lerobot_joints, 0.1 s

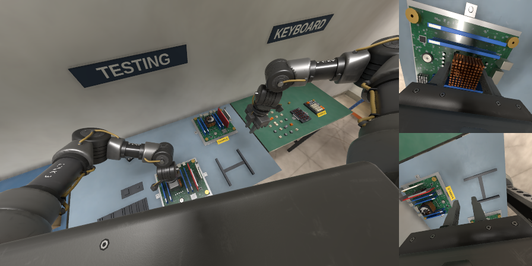R joints 97 50 -115 117 -71 -5 58, 442 -338 269, 0 0 -100, -99 -13 0, 28. L joints 61 9 -114 103 -68 -35 106, 312 82 57, 0 0 -100, 98 21 0, 66. Torso joints 930. Base. Camera 118 -14 812, 53 -11 -84, -20 -98 0
{"right_j1.pos": 96.7, "right_j2.pos": 49.9, "right_j3.pos": -114.5, "right_j4.pos": 117.2, "right_j5.pos": -70.6, "right_j6.pos": -4.7, "right_j7.pos": 58.2, "right_grip.pos": 26, "left_j1.pos": 60.6, "left_j2.pos": 9.2, "left_j3.pos": -114.3, "left_j4.pos": 103.1, "left_j5.pos": -67.7, "left_j6.pos": -34.7, "left_j7.pos": 105.6, "left_grip.pos": 60, "t1.pos": 929.8, "forward.pos": 0.0, "left.pos": 0.0, "turn_left.pos": 0.0}

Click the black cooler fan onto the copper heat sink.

{"right_j1.pos": 96.6, "right_j2.pos": 49.8, "right_j3.pos": -114.6, "right_j4.pos": 117.2, "right_j5.pos": -70.6, "right_j6.pos": -4.7, "right_j7.pos": 58.2, "right_grip.pos": 26, "left_j1.pos": 60.9, "left_j2.pos": 9.3, "left_j3.pos": -114.1, "left_j4.pos": 103.7, "left_j5.pos": -68.1, "left_j6.pos": -34.5, "left_j7.pos": 106.1, "left_grip.pos": 60, "t1.pos": 930.0, "forward.pos": 0.0, "left.pos": 0.0, "turn_left.pos": 0.0}
